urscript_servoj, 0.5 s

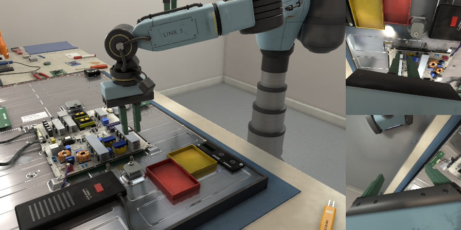R joints 105 -1 -85 76 -76 97 -101, 414 81 1103, 0 0 -100, 0 100 0, 110. L joints 95 77 -108 65 97 -78 -65, 404 634 916, 1 -1 -100, 80 60 0, 19. Torso joints 282. Camera 170 1226 1245, 19 -88 -43, -98 -20 -3
servoj([1.8325, -0.0224, -1.4909, 1.3326, -1.3320, 1.7015, -1.7604]) # right
rq_move(0) # right
servoj([1.6596, 1.3374, -1.8898, 1.1424, 1.6991, -1.3628, -1.1407]) # left
rq_move(210) # left
set_torso([0.282])

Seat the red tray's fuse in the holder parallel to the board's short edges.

servoj([1.5453, 0.9903, -1.8263, 0.7918, 1.7707, -1.3625, -1.0428]) # left
rq_move(219) # left
